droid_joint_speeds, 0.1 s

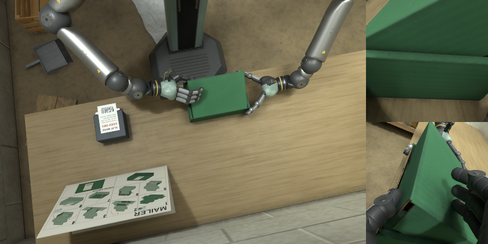R joints 30 56 -56 102 -39 29 96, 450 -79 990, 3 94 -33, 90 12 42, 62, tips 0 -42 145, 23 38 147, 0 39 147, -23 39 147. L joints 53 49 -98 76 -12 53 127, 486 122 901, -3 -96 -27, -100 3 1, 126, tips 0 89 136, 23 -95 134, 0 -90 136, -23 -87 138. Torso joints 857. Base. Camera 779 -193 2009, -19 4 -98, 19 98 0

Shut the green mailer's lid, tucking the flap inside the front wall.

[0.01, -0.01, 0.00, -0.03, -0.01, 0.01, -0.01, 0.53, 0.000, 0.000, 0.000, 0.000, -0.018, 0.005, 0.000, -0.009, 0.000, 0.000, -0.012, 0.000, 0.00, 0.00, 0.00, 0.00, 0.00, 0.00, 0.00, 0.00, 0.000, 0.000, 0.000, 0.000, 0.000, 0.000, 0.000, 0.000, 0.000, 0.000, 0.000, 0.000, 0.000, 0.000, 0.000, 0.00]
